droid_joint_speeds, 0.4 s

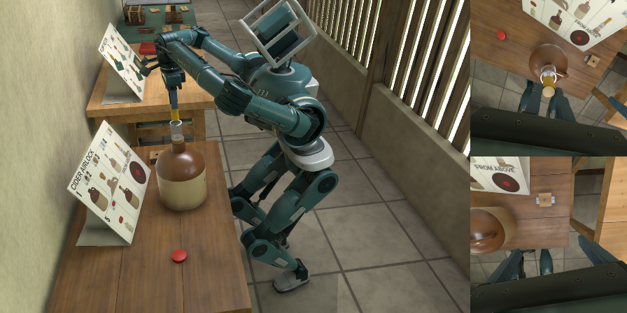R joints 118 55 -94 108 -68 104 -125, 402 -246 334, -1 0 -100, 0 -100 0, 110. L joints 123 14 -89 78 120 -104 68, 432 23 418, 1 0 -100, 0 -100 0, 24. Torso joints 260. Base. Camera 595 1160 1006, -26 -77 -58, -95 32 -1

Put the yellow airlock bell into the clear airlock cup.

[-0.01, 0.01, 0.00, 0.01, -0.01, -0.01, 0.00, 0.00, -0.14, 0.08, -0.11, 0.27, -0.09, 0.23, 0.09, 1.00, 0.005, 0.000, 0.000, 0.000]
